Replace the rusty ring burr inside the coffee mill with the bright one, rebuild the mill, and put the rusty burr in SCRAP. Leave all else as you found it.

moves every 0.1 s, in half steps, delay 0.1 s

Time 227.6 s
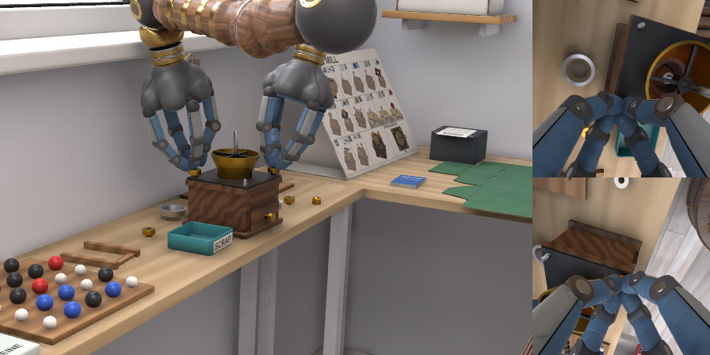C513 R503585645475596488565507425001t500491680i511501680m500511681r489501680e522434717 L465585635523596512572475564004t500511678i511502679m508487680r495497676e519515549

R493482497496516500500t500509496i487499494m500486493r512499494e519518535 L512480499502516501500m491507496r499502501e486488491
R496488498485560495500t500510495i484499492m499485492r513499493 L509486500515560507500e477480487
R500494500477584492500t500510494i481500489m499485491r514499492 L507492499520584509500e474476486
R502498501476592491500t500511494i482500490m499484491r515499492 L503496499522592510500m497507496e471474487
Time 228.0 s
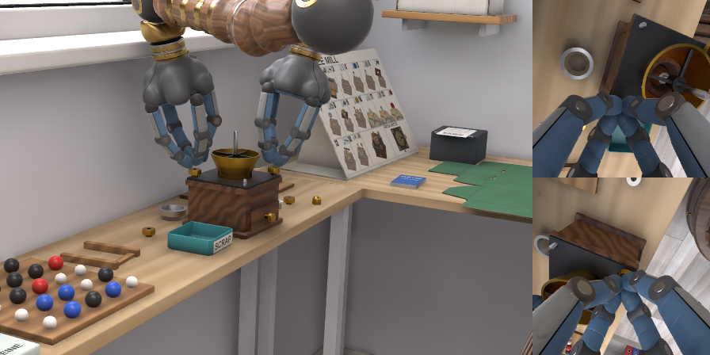C513 R502582645475596488534497406000t500491680i512500681m501510680r489501680e529443728 L466582634523597511591474532007t500513679i511501679m502487680r492499678e516513546

R502496501475592488500t500512493i481500489m499483490r516499490 L501496498524594511500
R504490502475590486500t500513493i480500488m499482489r518499490 L499490497525592512500
R505482504474590484500t500506497i489500495m499491496r508499496e564566547 L498480495524590515500i496499497e474474475
R505474504475590482500t500505497i490499495m500493496r507499496e563556540 L499474493525590518500r501501498e476470467
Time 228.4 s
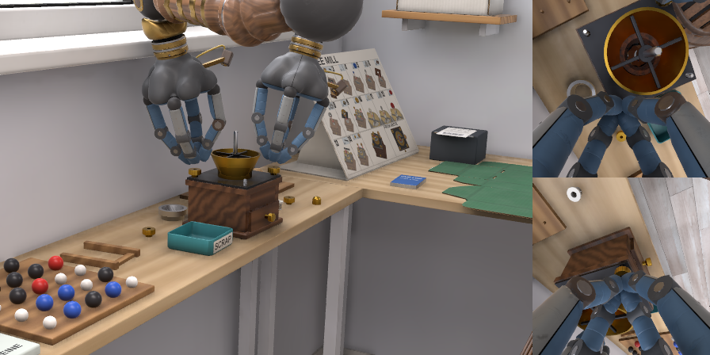C513 R502581645477596487471481406000t500491680i512500681m501509680r489501680e544460741 L465581634522597512593483468007t500513679i511501679m502487680r492499678e512508540

R505470504477588478500i491499495e562556533 L498470490524590520500r501501499e478472466
R506470505478588477500r507498496e559556525 L498468490523590522500m498506497e478472466
R504474506480590477500m501493496e556558517 L499472493521592521500e477470469
R503482503481592480500m501493496r507499496e554562507 L500480496518592519500e473468478
